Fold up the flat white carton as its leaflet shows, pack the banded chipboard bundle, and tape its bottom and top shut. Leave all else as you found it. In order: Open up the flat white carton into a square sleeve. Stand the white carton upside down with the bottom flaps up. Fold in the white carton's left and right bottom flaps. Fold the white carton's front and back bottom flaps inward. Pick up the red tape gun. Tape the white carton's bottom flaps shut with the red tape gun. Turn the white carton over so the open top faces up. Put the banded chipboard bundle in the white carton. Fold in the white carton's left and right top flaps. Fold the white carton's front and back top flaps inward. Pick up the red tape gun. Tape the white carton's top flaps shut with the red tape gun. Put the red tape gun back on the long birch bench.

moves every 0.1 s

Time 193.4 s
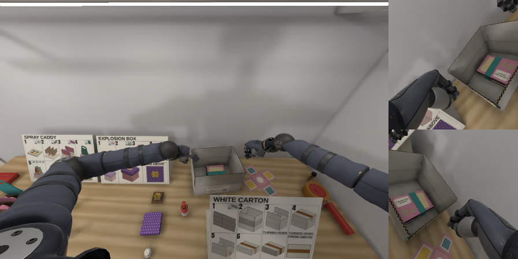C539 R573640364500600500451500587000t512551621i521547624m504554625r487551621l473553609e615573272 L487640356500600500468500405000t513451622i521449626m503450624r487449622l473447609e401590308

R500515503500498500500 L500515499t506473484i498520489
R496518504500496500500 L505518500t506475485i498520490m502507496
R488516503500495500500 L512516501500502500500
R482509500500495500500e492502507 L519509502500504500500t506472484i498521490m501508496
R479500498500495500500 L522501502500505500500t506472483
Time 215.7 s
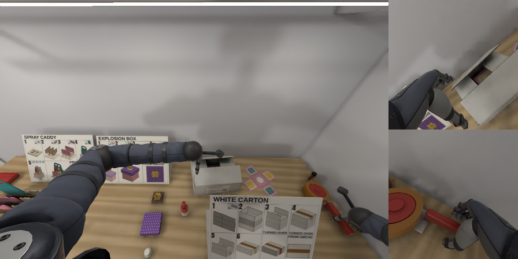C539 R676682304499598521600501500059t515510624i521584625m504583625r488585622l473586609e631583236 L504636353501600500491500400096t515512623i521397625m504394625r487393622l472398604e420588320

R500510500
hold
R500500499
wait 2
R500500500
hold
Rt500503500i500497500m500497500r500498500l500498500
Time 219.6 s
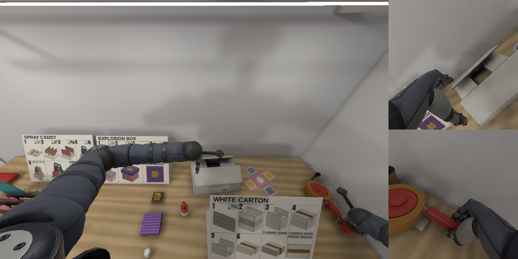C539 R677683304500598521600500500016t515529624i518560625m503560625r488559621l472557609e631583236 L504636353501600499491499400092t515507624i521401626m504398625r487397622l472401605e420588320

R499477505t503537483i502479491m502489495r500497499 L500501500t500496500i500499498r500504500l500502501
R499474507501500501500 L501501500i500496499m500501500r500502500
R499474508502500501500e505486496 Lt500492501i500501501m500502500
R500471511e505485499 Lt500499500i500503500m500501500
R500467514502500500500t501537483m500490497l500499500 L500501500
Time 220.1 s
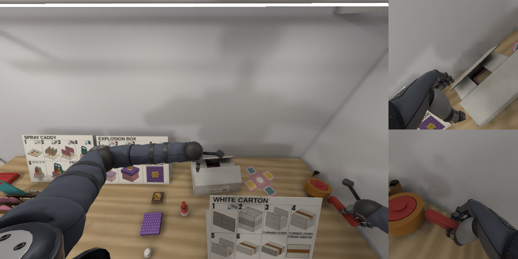C539 R676669308500597522600500500016t516529624i520560625m504559625r487558621l473557609e633576233 L504637353500600499491500400077t515498625i521406626m504406625r488405622l473404607e421589320

R499464518503500500500 L500501500
R500462520 L500500500
R500463523502500501500 L500500500
R500465525503500501500 L501501500
R499468528
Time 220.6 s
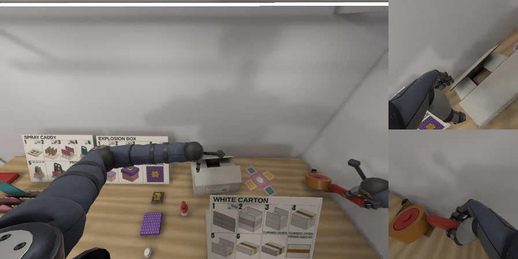C539 R677650320500597526600500500016t515529624i521560625m504560626r487557620l472556609e634571235 L505637353501600499491500400079t515500624i521406625m504406625r488405622l473404607e421589320

R499469530503500500500 L500501500
R499469531503500500500 L500501501
R499471531503500500500e495493523
R499473533503500501500i499480491m501487494r501499500l500499500e493493527 L500500500
R500473534503500500500e490494526
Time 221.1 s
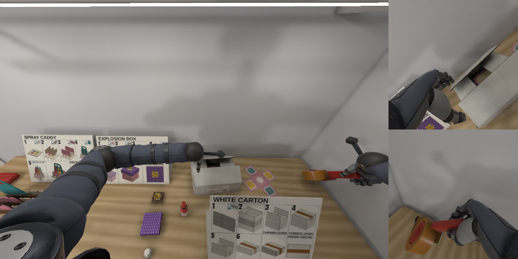C539 R676635337500596530600501499016t512530624i520560625m504562626r488555620l473556609e631568247 L505638354500600499491500400079t515500624i521406625m504406625r488405622l473404607e421589320

R500469531505500500500e492494521 L501500500
R499463526507500500500e496490515 L501501500
R495458516509499500500
R490456507510497499500t509536484r500499500
R487467502505491499500 L500499498500500500500
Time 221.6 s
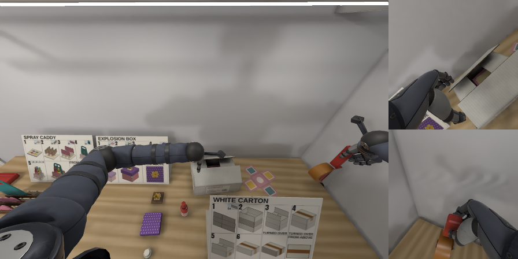C539 R675618349500592539600500501016t509530624i519560625m504562626r488555620l473555609e631563250 L505638353500600499491499400079t515500624i521406625m504406625r488405622l473404607e422589319

R486481501498485498500 L501500499
R485490501494483498500 L501501501
R484492501494483497500t510536484r500499500
R481491500494482497500 L500501500
R479491500494482498500
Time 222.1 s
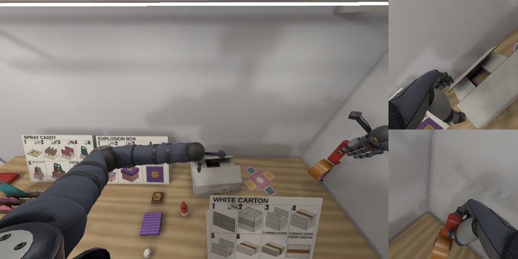C539 R667610349494594533596497528016t511530624i519560625m504562626r488553620l473555609e632560245 L506639354500600499491499400079t515500624i521406625m504406625r488405622l473404607e422590319

R479491499494483498500 L500500499
R480492499494483497500e502491498 L500501500
R480492500494483497500e501491500
R479492501493482498500 L500500500
R479492500493482498500 L500500500
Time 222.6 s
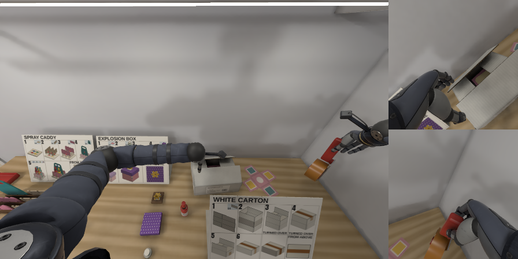C539 R655606349490598517579498561016t514530624i519561625m504561626r488553620l473555609e633557245 L507639354500600499491499400079t515500624i521406625m504406625r488405622l473404607e423590320

R478493500494483497500 L500501500
R479492500494483497500 L500501500
R479492500493483498500
R479492500493483498500 L501500500
R479493500494482497500
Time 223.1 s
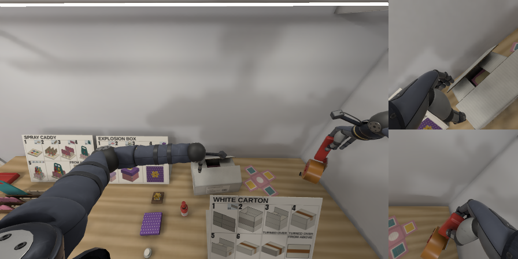C539 R645603349491600503558502581016t514530624i519561625m504560626r488553620l473555609e632556247 L507640354500600499491499400079t515500624i521406625m504406625r488405622l473404607e424590320

R478493501494482497500 L500500500
R478494501494483498500 L500500500
R480494501495483498500 L500501500
R482495500498482499500 L500501499
R483495500499481500500 L501500499
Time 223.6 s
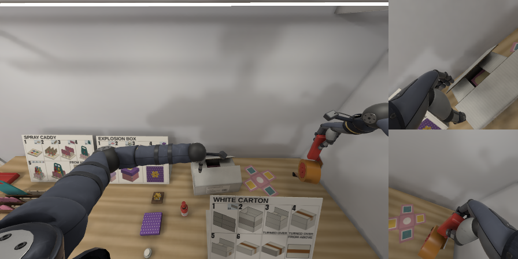C539 R633601349497600492525508597016t515530624i519561625m504560626r488553620l473555609e631555249 L507640354500600499492499400079t515500624i521406625m504406625r488405622l473404607e424590320

R484496499500482500500e499497503 L501500499
R484497500500482500500 L501500500
R483496500500481500500 L500500500
R482497501499481500500 L500500500
R483497501499482500500 L500501500
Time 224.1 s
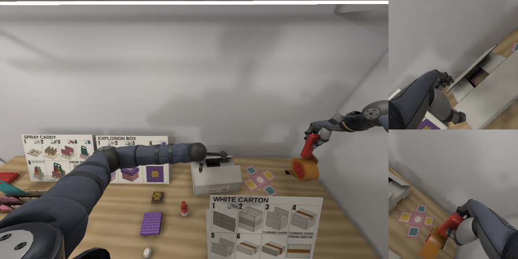C539 R624599350501600492489508599016t515530624i519561625m504560626r488553620l473555609e631555251 L508640354500600499492499400079t515500624i521406625m504406625r488405622l473404607e425590320

R483497500500482500500 L500501500
R483497500500481500500 L500501500
R483497500500481500500
R483497501500482500500 L501500500
R483497501500482500500
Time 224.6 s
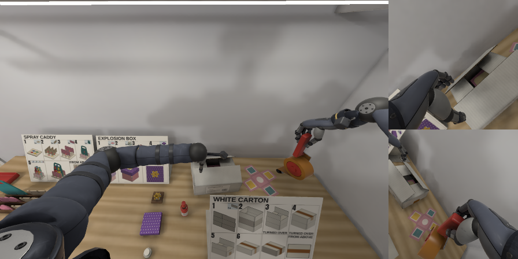C539 R615598350503600493456508589016t515530624i519561625m504560626r488553620l473555609e629557255 L508640355500600499491499400079t515500624i521406625m504406625r488405622l473404607e425591320

R484497500499482500500t504536483r500499500 L500500500
R487497500499485499500 L500501500
R490497500500489499500e496498507
R495498499e499495503
R498498499e499498502
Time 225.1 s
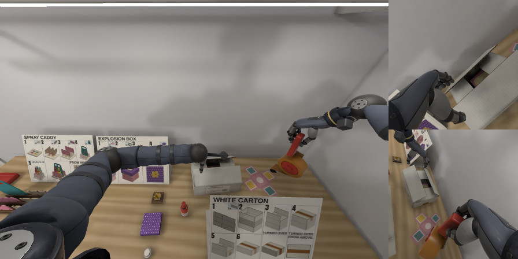C539 R610599350505600494436508577016t515530624i519561625m504560626r488552620l473555609e627557258 L509641355500600499492499400079t515500624i521406625m504406625r488405622l473404607e426591320

Re500499501
hold
hold
hold
hold
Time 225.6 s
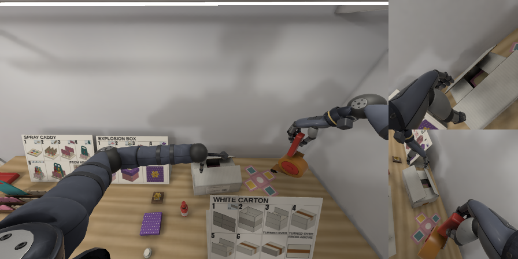C539 R610598350505600493436508577016t515530624i519561625m504560626r488552620l473555609e627557259 L509641355500600499491499400079t515500624i521406625m504406625r488405622l473404607e425591320

R499498499t503536484r500499500 L499499499
hold
R499499499
hold
R499498499
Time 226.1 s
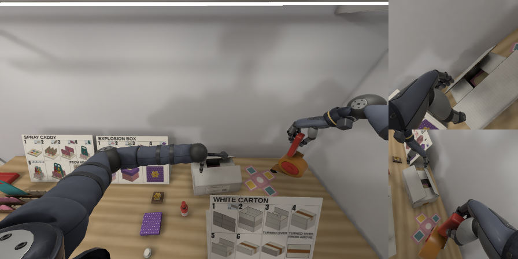C539 R609598350505600493436508577016t514530624i519561625m504560626r488551620l473555609e627557259 L509641355500600499491499400079t515500624i521406625m504406625r488405622l473404607e425591320

hold
R500498499
R501498498 L501499499 B500500502
R501498498 B500500504
R501498498 L502500499500501500500 B500500506
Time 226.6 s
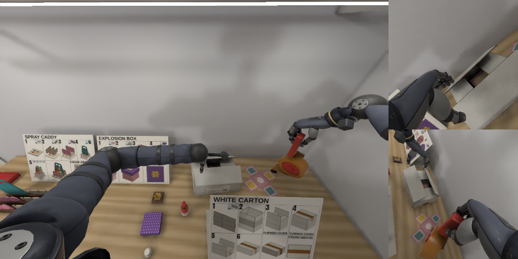C539 R610598350505600494436508577016t514530624i519561625m504560626r488551620l473555609e627557258 L509641355500600499491499400079t515500624i521406625m504406625r488405622l473404607e426591320

R502498497 L503500500 B500500508
R504498495499501499500 L504500499500501500500 B500500510
R506498494499502499500 L506499499500501500500 B500500512
R508498492500502499500 L508499498500502500500 B500500513
R509498490500502500500 L510499498500502500500 B500500514
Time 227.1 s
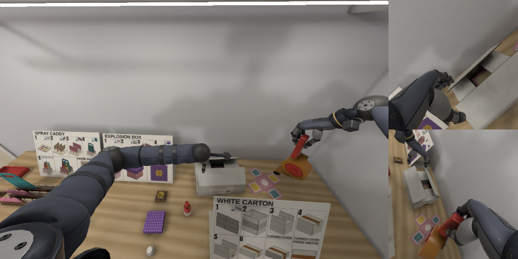C539 R612598348505600493438509578016t514530624i519561625m504560626r488551620l473555609e628557256 L512641354500600499489499401079t515500624i521406625m504406625r488405622l473404607e428591320

R511498489500503500500 L511500498500503500500 B500500516
R512498488500503499500 L513500498500503500500 B500500518
R512498487500503499500 L514500497500503500500 B500500519
R513498486500503500500 L515499497500503500500 B500500520
R515498484500503500500 L517499496500504499500e513498503 B500500521
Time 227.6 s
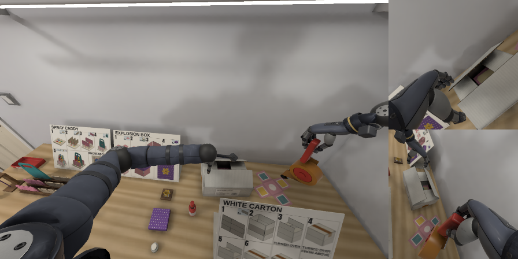C539 R620598341505600493443509581016t514530624i519561625m504560626r488551620l473555609e632557248 L520641353500600499484499401079t515500624i521406625m504406625r488405622l473404607e434592321

R516498482499504500500 L518500496501504499500 B500500522
R517498481499504499500 L518500495501504500500 B500500522
R517499481500504499500 L519500495500504500500 B500500523
R516498480500504500500 L520499495500504500500 B500500524
R517498479499505500500 L520499494500504500500 B500500524
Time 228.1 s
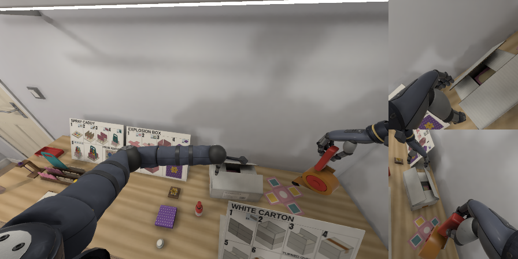C539 R629598331504600493449509585016t514530624i519561625m504560626r488551620l473555609e635558237 L530641351500600499476499403079t515500624i521406625m504406625r488405622l473404607e443592322

R517498478499505499500 L520499494500505500500 B500500524
R517498477500504499500 L521500493500505499500 B500500524
R516498477500504500500 L521500492500505499500e517498500 B500500524
R516498477500505500500 L521500492500505500500e518497500 B500500524
R516499476499505500500 L521499493500504500500e518498499 B500500523
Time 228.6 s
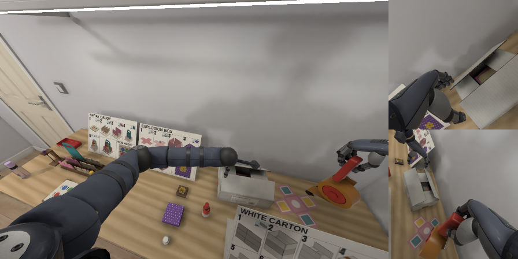C539 R638598319504600492457509590016t514530624i519561625m504560626r488551620l473555609e637557225 L542641348500600499467499406079t515500624i521406625m504406625r488405622l473404607e452592322

R516499476499505500500 L520500491500504500500e517500498 B500500522
R515498477500504499500 L519499491500505500500e516500498 B500500521
R513498477500504499500 L519499491500505500500e515500498 B500500521
R512498478500504500500 L518499492500504499500e515499498 B500500520
R511498479499504500500 L517500492501504499500 B500500519
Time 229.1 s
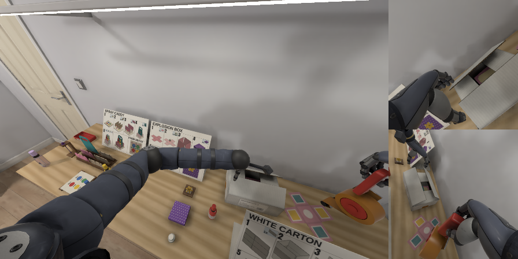C539 R647599306503600492464508593016t514530624i519561625m504560626r488551620l473555609e637557213 L553641343500600499459499409079t515500624i521406625m504406625r488405622l473404607e461592321

R511498480499504500500t503535484m500487493r500499500 L516499492501504500500 B500500517
R510498480500504499500 L514500492500503500500 B500500515
R510498481500503499500 L514499492500503500500 B500500514
R508498482499503500500m502488494 L513499492500503500500 B500500512
R507498485499503500500 L511499493500503500500 B500500511
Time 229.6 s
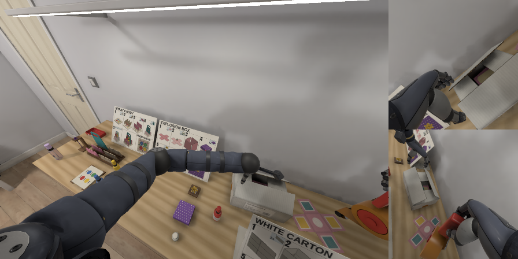C539 R652599297502600492470509595016t514530624i519561625m502560625r488550620l473555609e636556204 L561641339499600499454499411079t515500624i521406625m504406625r488405622l473404607e468592319

R505498487 L509500495500503499500 B500500509
R504498488500502499500 L508500496 B500500507
R504498490500502499500 L507500496500501500500 B500500505
R503498491500502500500 L506499495500502500500
R502498493 L504499496
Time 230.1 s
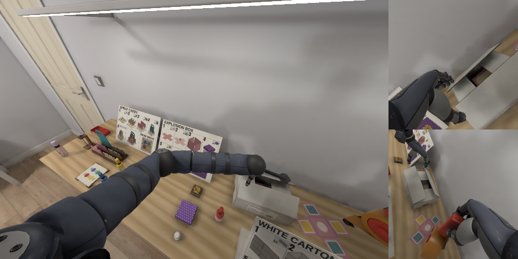C539 R655598290502600492474509596016t514530624i519561625m504561626r488550620l473555609e635555198 L566641337500600499450499413079t515500624i521406625m504406625r488405622l473404607e472592318

R501498495 L503499498
R501498497 L501500499
R501498498499501499500 L501500499
L500500499500501500500
hold
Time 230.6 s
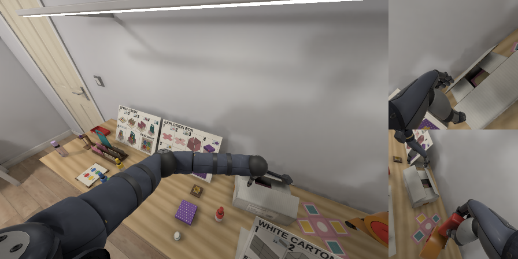C539 R656598288502600491476509597016t514530624i519561625m504561626r488550620l473555609e635555197 L567641336500600499449499414079t515500624i521406625m504406625r488405622l473404607e473592318

hold
hold
R497497504499496500500 L500501501
R495496509498492501500 L501502502
R493495515498487502500 L502503502
